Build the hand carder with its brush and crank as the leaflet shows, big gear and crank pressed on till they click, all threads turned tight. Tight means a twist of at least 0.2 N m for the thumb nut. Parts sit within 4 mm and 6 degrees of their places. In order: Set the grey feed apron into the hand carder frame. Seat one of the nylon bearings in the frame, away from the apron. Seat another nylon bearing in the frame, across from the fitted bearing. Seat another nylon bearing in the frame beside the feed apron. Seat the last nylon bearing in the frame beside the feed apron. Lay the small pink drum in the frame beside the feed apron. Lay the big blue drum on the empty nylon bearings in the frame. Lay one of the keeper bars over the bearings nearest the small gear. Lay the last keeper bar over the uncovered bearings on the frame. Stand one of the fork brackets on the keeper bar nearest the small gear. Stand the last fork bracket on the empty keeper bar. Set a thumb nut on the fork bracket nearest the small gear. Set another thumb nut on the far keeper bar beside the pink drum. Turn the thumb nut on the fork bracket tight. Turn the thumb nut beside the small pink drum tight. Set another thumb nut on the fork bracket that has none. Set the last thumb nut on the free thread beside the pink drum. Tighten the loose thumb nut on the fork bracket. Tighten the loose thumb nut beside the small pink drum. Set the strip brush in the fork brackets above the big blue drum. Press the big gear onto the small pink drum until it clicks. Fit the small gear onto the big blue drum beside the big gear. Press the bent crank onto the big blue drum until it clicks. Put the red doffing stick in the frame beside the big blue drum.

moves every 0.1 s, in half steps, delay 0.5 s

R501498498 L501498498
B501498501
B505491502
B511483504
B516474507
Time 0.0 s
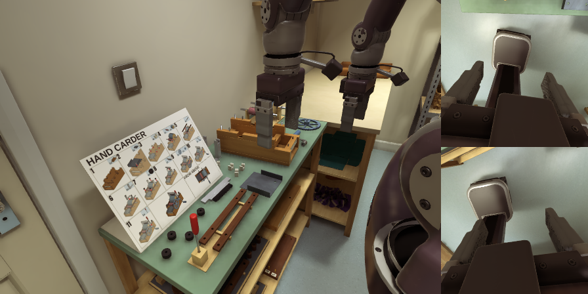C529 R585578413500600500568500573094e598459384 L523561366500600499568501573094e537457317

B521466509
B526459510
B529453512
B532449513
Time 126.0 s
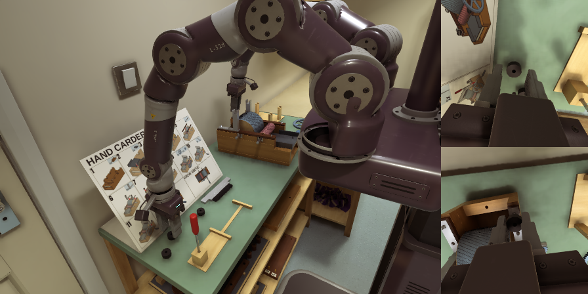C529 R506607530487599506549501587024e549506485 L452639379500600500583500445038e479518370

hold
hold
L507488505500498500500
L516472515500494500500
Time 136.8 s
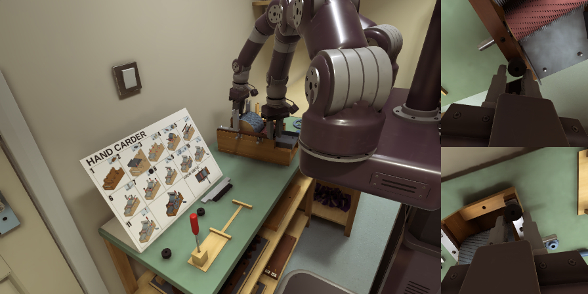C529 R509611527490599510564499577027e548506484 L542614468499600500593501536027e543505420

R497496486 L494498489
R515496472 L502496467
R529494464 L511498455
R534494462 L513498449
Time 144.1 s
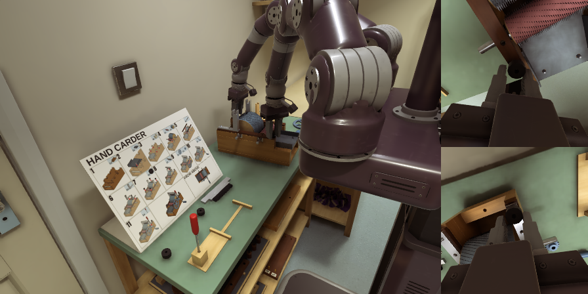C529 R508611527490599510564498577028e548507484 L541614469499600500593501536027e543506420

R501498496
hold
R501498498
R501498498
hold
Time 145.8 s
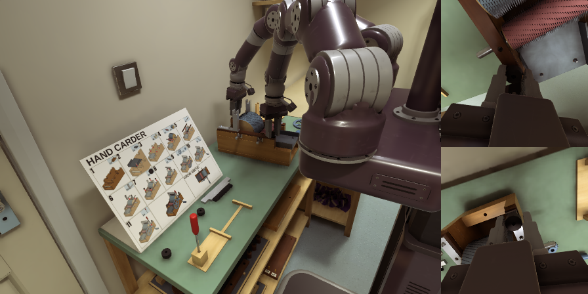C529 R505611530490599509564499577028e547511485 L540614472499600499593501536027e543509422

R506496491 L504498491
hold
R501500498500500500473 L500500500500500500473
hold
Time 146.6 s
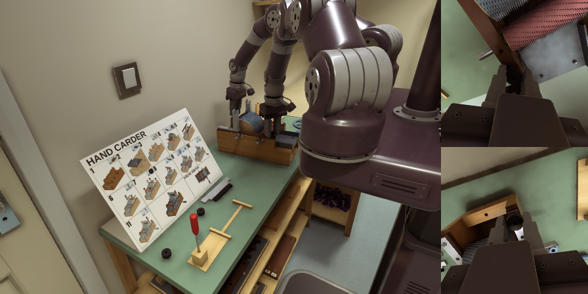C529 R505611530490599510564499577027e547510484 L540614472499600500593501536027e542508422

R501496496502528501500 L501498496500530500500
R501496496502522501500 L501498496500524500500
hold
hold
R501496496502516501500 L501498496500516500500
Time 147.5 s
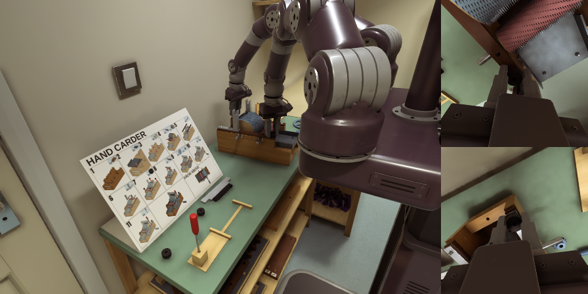C529 R505611530491599511574499567023e547510484 L540614472499600500598501522023e542508422

R501496496501518498500
R501496496501532498500 L501498496500502500500
R501496496503522499500
hold
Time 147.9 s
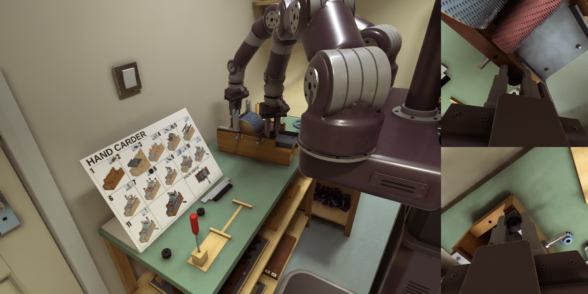C529 R505611530493599512583499556023e546510484 L540614472499600500600501509023e542508421

hold
R501496496501516498500
R501496496501530498500
R501496496503522499500
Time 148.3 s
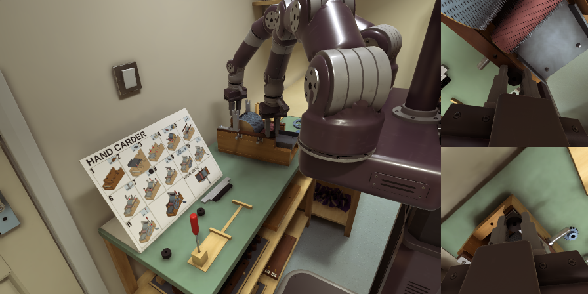C529 R505611530495599513589499546023e546510483 L540614472499600500600501508023e542508421

R501496496503508499500
hold
hold
R501496496501500498510
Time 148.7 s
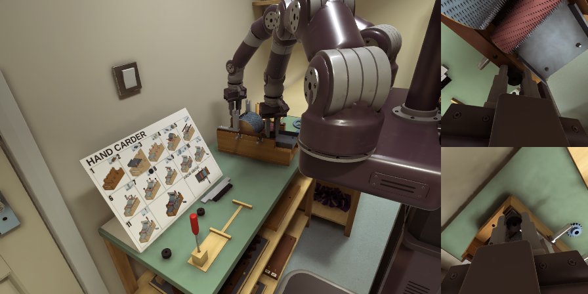C529 R505611530496599513592499539023e546510483 L540614472499600500600501508023e542508421

R501496496501500498509
hold
R501496498
R501496498502482501495
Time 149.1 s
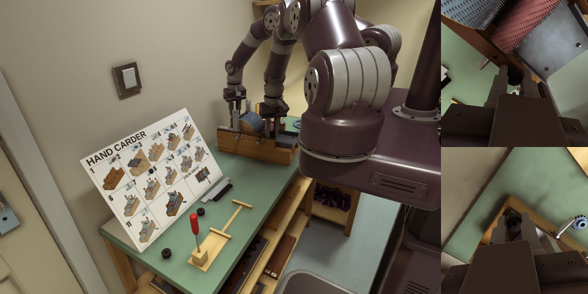C529 R505612530497599513596499529023e545511483 L540614472499600500600501507023e542508421

R501498498500452500500
R501498496500430500500
R501498498500422500500
R495496502500438500500
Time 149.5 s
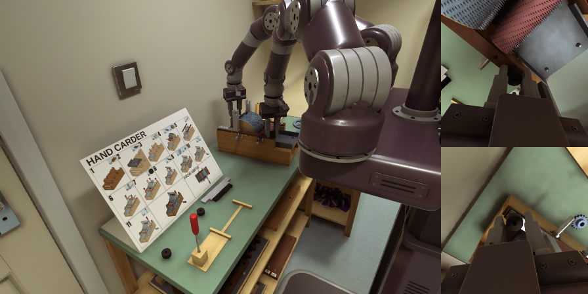C529 R505611529498599513596498529032e545511483 L540614472499600500600501507023e542508422

R485496511500470500500
R484498509
R487498499
R500496489
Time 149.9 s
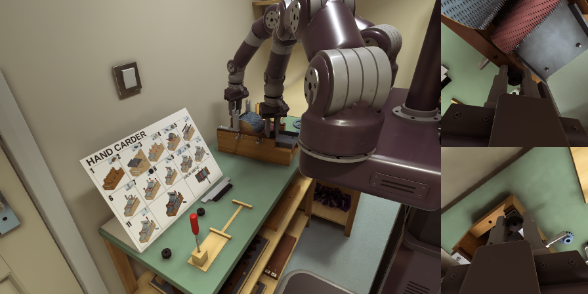C529 R505611529492599512578499563027e546510483 L540614472499600500600501507023e542508422

R510496480
R519496473
R525496469
R525496475
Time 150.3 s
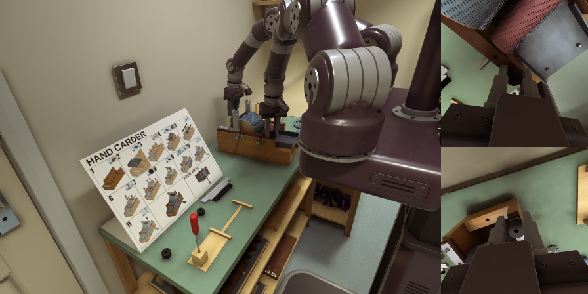C529 R503611531490599509563499577028e546513485 L540614472499600500600501507023e542508421

R520498488
R507498503
R490496513
R480496522
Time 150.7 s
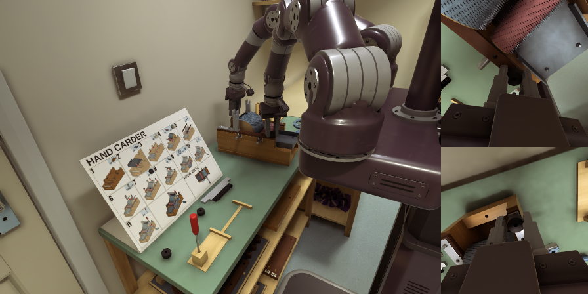C529 R505611529490599511564498577028e547510484 L540614472499600500600501507023e542508421

R475498525 L500498496
R478496517
R484496502
R495496491
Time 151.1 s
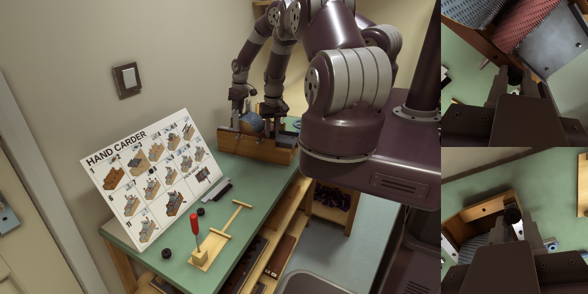C529 R508611528490599509563499577028e548507484 L540614472499600500600501507023e542508422

R511498478
R520498471
R526498467
R525498475
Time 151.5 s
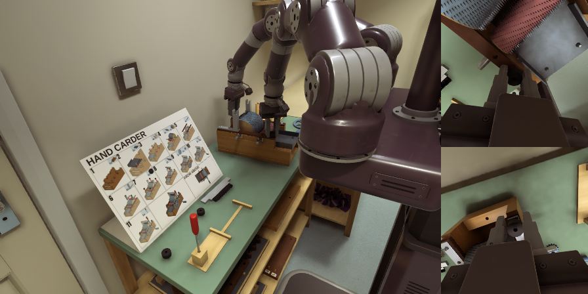C529 R503611532490599509563499577027e547513485 L540614472499600500600501507023e542508422

R520498488
R507498503
R490496515
R479496522
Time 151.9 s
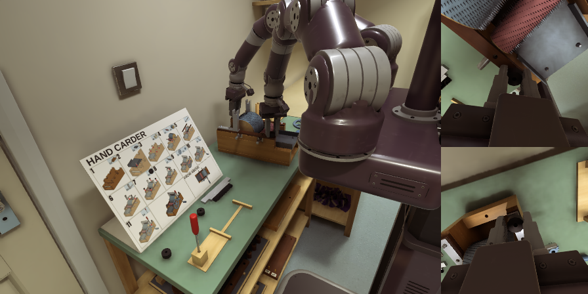C529 R505611529490599511563498577028e547510484 L540614472499600500600501507023e542508421

R475496526
R477498519
R483498504
R493496491
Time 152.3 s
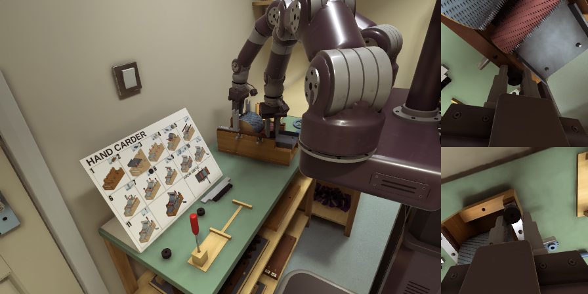C529 R508611528490599509563499577028e548507484 L540614472499600500600501507023e542508422

R511496478
R522498472
R526498467
R523498475
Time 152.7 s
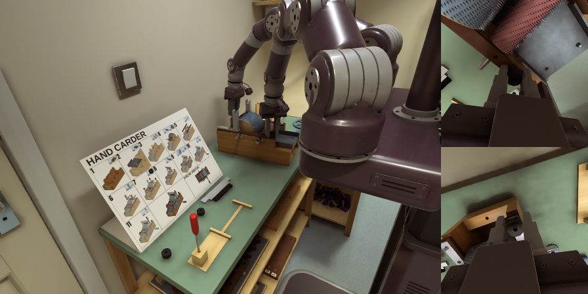C529 R503611532490599509563500577027e547513485 L540614472499600500600501507023e542508422

R517498483
R503498497
R488498508
R484498513500500500473
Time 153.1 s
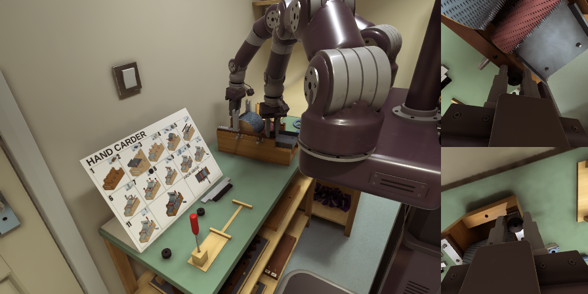C529 R505611529490599511563498577028e547510484 L540614472499600500600501507023e542508421

hold
R495496502
hold
R495496502501508503500
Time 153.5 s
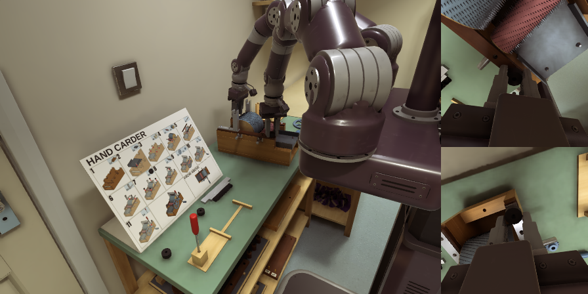C529 R507611528490599510564499577027e548507484 L540614472499600500600501507023e542508422

R495496502501524503500
R495496502502528501500
hold
hold
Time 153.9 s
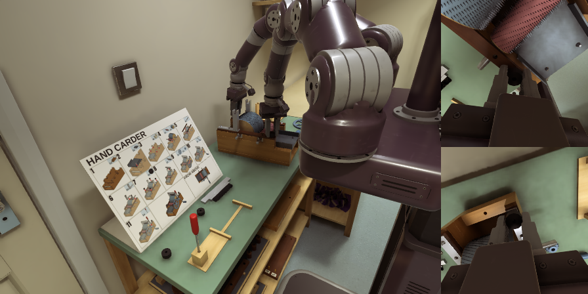C529 R506611529490599509564499577025e547510484 L540614472499600500600501507023e542508422

R497496503504504501500
hold
hold
R495496502504512501500 L501498496500508500500
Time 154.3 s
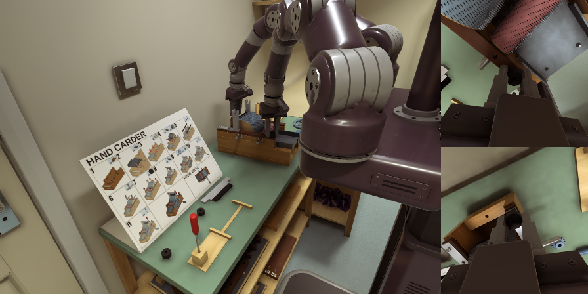C529 R506611529492599510573499568025e547510484 L540614472499600500600501507023e542508422

R495496502504520501511 L501498496500516500513
L500498496498514499500
R497498503502506501500
L501498498
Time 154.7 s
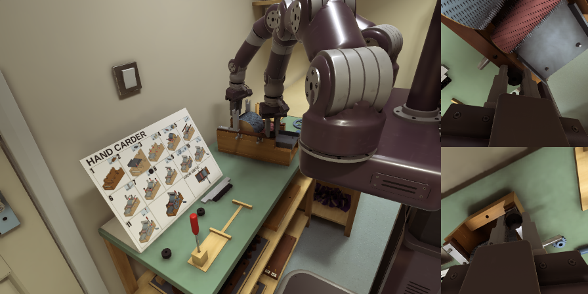C529 R506611529492599510574499568025e547510484 L540614472499600500600501507023e542508422

R503492497 L503492499
R502466494 L501470496
R501438496 L494452489
R500408494 L469460460
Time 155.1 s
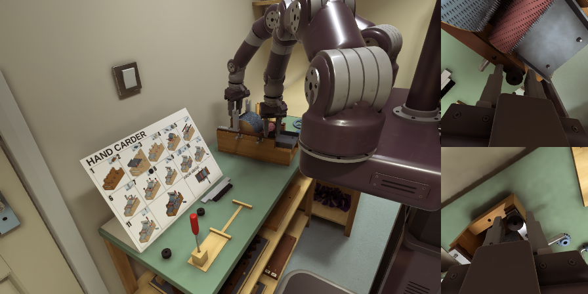C529 R505611529493599512579499561036e546510484 L540614472499600499600501500036e542508422

R499392487500500500512 L441482427500502500512
R488400454498498499500 L426494410
R477422422499494497500 L423498407
R470456396497492497500 L422500405500502500500
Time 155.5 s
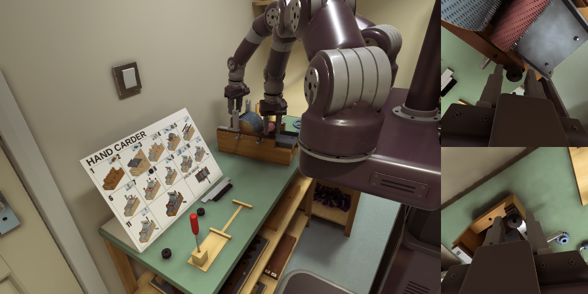C529 R505607530492599512580499561036e547508483 L540610472499600500600501500036e542506421

R465482381497492497500e478460442 L422500405e453478451
R463496376497492497500e475470443 L423500405e451482450
R463498376496490499500e475478443 L423500405
R465502376494490498500 L423500405497502501500
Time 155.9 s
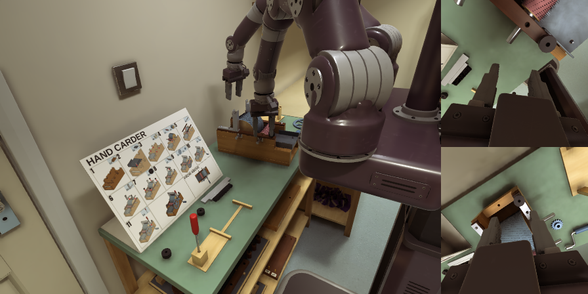C529 R504587523492599512579499561048e549493478 L528606457500600500600500499048e536496414

R465502376494492498500 L422500405
R465502376494492498500 L422500405
R464500374496490499500 L422500405
R464500374496490499500 L423498405
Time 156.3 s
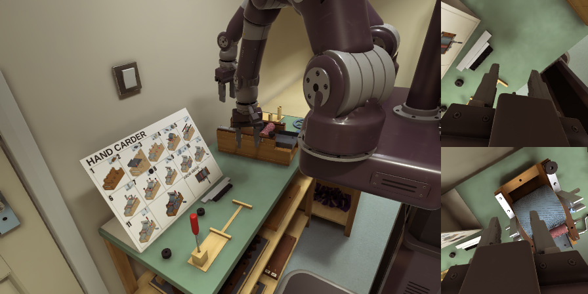C529 R497583499494599510575498566048e546483465 L511606437500600501600500498048e526490404

R466500375495492496500 L423498405499502502500
R465502376495492496500 L423500405
R465502376496490499500 L422500405
R465500376496490500500 L422500405497502503500
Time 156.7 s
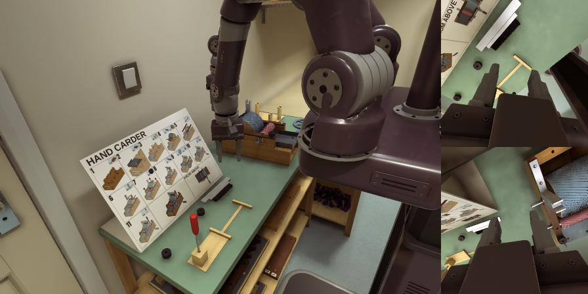C529 R490583473495600507570498571048e542480452 L495606417501600501600499497048e514486394

R465500376494492498500 L423500405
R466502379494492498500 L425498408
R466506379496490499500 L425502408497500501500
R468520384496490499500 L429518412
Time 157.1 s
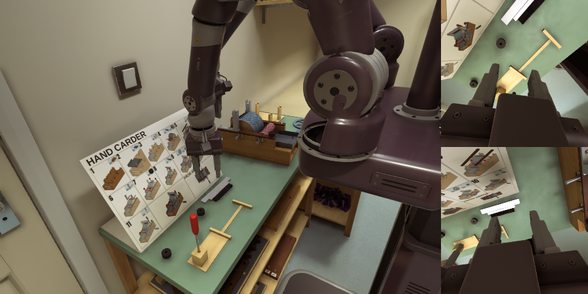C529 R483584447497600506566498575048e537481438 L479606397501600501600499495048e503485381

R472538397496490499500 L438536424497502501500
R480564425 L457560446
R489584457 L475580471
R497596481497500501500 L492590488
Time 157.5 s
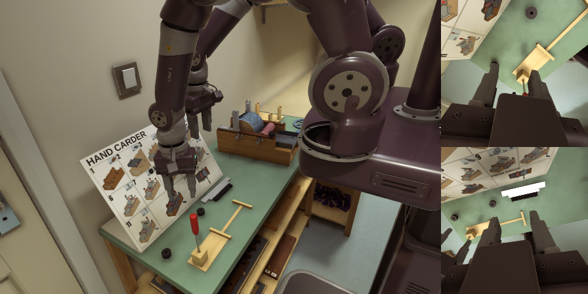C529 R475584421498600503561499580048e533485425 L463606378501600501600499494048e494486369

R500598496 L501588498
R504600500 L504574501
R504600500 L502556501
R504600500 L503530499
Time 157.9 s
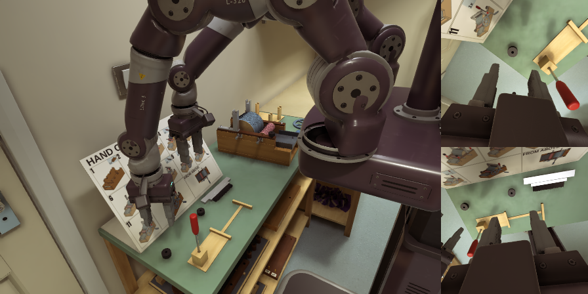C529 R470594402500600502556498583048e527496414 L451617364501600501600499493048e484495359

R502598501
R504582501
R504562501
R504532501 L502498501
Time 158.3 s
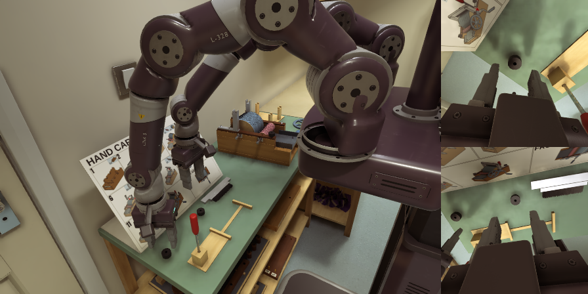C529 R469615401500600502556499583048e523511412 L451634363501600500600499493048e478511359

R504510501
R502500501
hold
hold
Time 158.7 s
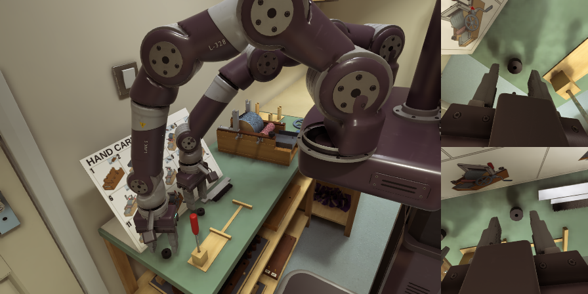C529 R469634401500600502556499583048e521529411 L451636363501600500600499493048e477514359

hold
R503498503 L503498503
L505498504
R503498503
